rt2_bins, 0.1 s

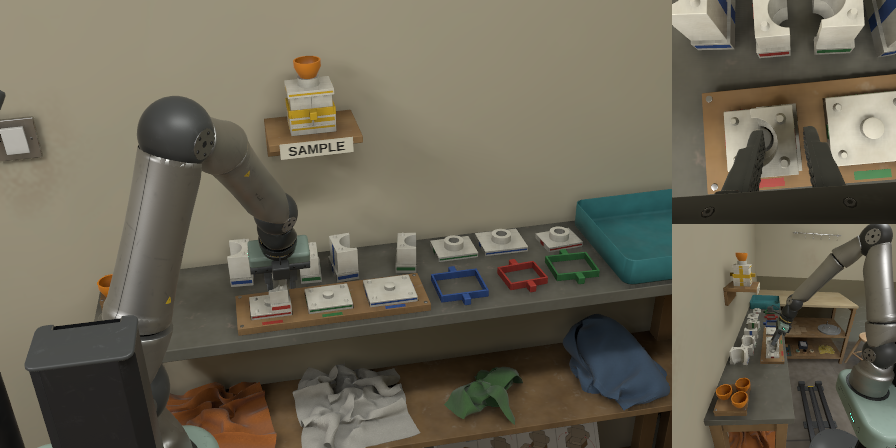R 427 -242 75, 41 0 -91, 0 -100 -1, 33. Base. Camera -901 -216 936, 87 -9 -49, -14 -99 -6

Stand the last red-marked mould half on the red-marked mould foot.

0 127 128 135 128 128 128 178 128 128 128
